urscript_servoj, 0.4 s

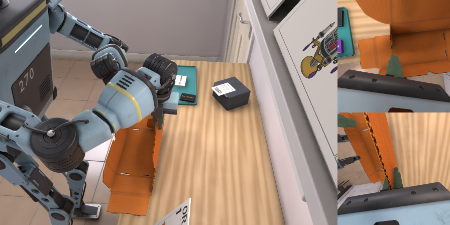R joints 93 22 -74 81 83 -101 -33, 518 -111 186, -5 2 -100, 100 0 -5, 3. L joints 60 20 -66 120 30 -106 56, 409 42 95, 45 -5 -89, -32 -94 -10, 0. Torso joints 499. Base. Camera 613 -734 811, -7 74 -67, 99 10 0
servoj([1.6297, 0.3883, -1.2939, 1.4087, 1.4504, -1.7700, -0.5731]) # right
rq_move(248) # right
servoj([1.0469, 0.3463, -1.1578, 2.1027, 0.5219, -1.8446, 0.9759]) # left
rq_move(255) # left
set_torso([0.499])
set_base([0.000, 0.000, 0.0000])

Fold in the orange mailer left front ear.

servoj([1.6199, 0.3810, -1.3013, 1.3924, 1.4608, -1.7768, -0.5810]) # right
rq_move(255) # right
servoj([1.1388, 0.4298, -1.3181, 2.2335, 0.5804, -1.8530, 0.6089]) # left
set_torso([0.498])
set_base([0.000, 0.000, 0.0002])
